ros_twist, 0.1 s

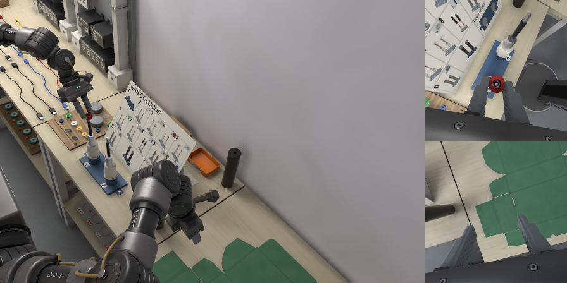R 485 -370 331, 26 0 -97, 0 -100 0, 64. L 457 250 267, 14 -48 -87, -94 -34 4, 23. Camera 117 -787 1255, 48 51 -72, 80 -58 13

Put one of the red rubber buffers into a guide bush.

right_twist: {linear: {x: 0.000, y: 0.000, z: 0.000}, angular: {x: 0.00, y: 0.00, z: 0.00}}
right_gripper: {position: 0.064}
left_twist: {linear: {x: -0.003, y: -0.001, z: -0.029}, angular: {x: 0.00, y: 0.00, z: 0.00}}
left_gripper: {position: 0.021}
